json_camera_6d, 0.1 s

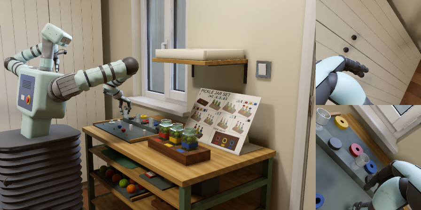R -196 46 1921, 2 98 17, 83 -11 55, 15, tips 13 20 105, 13 59 105, 6 37 62. L -684 -235 2159, 1 98 19, 26 18 -95, 81, tips 13 10 103, 18 -89 104, 3 -90 105. Base. Camera 525, -1 -98 -19
{"right": {"position": [-0.196, 0.046, 1.921], "rotation": [-0.558, -0.135, 0.819, 0.829, -0.111, 0.547], "gripper": 0.015, "thumb": [0.013, 0.020, 0.105], "index": [0.013, 0.059, 0.105], "middle": [0.006, 0.037, 0.062]}, "left": {"position": [-0.684, -0.235, 2.159], "rotation": [0.967, -0.057, 0.249, 0.255, 0.178, -0.950], "gripper": 0.081, "thumb": [0.013, 0.010, 0.103], "index": [0.018, -0.089, 0.104], "middle": [0.003, -0.090, 0.105]}, "base": [0.000, 0.000, 0.000]}

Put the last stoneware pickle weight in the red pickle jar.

{"right": {"position": [-0.233, 0.048, 1.974], "rotation": [-0.680, -0.135, 0.720, 0.733, -0.137, 0.666], "gripper": 0.015, "thumb": [0.013, 0.020, 0.105], "index": [0.013, 0.058, 0.105], "middle": [0.006, 0.037, 0.063]}, "left": {"position": [-0.685, -0.235, 2.159], "rotation": [0.967, -0.057, 0.249, 0.255, 0.178, -0.950], "gripper": 0.081, "thumb": [0.013, 0.010, 0.103], "index": [0.018, -0.089, 0.104], "middle": [0.003, -0.090, 0.105]}, "base": [0.000, 0.000, 0.000]}
